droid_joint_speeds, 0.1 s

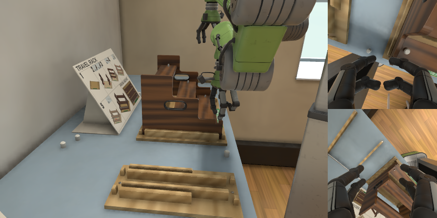R joints 30 4 89 23 112 158 -86, 485 -431 296, 0 0 -100, -98 21 0, 82, tips 18 -49 146, 18 49 147, -18 49 147, -18 -49 147. L joints -58 -59 83 78 128 140 -38, 196 -4 121, -10 9 -99, 73 -67 -13, 27, tips 18 21 137, 18 -22 146, -18 -11 109, -18 11 108. Torso joints 742. Base. Camera -117 735 458, 56 -74 -38, -79 -61 0

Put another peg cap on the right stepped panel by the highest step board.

[0.00, 0.00, 0.00, 0.00, 0.00, 0.00, 0.00, 0.35, 0.000, 0.000, 0.000, 0.000, 0.000, 0.000, 0.000, 0.000, 0.000, 0.000, 0.000, 0.000, -0.40, -0.23, -0.83, 0.84, 0.46, -0.61, 0.87, 0.79, 0.000, 0.000, 0.000, 0.000, 0.000, 0.000, 0.000, 0.000, 0.000, 0.000, 0.000, 0.000, 0.001, 0.000, 0.000, 0.00]
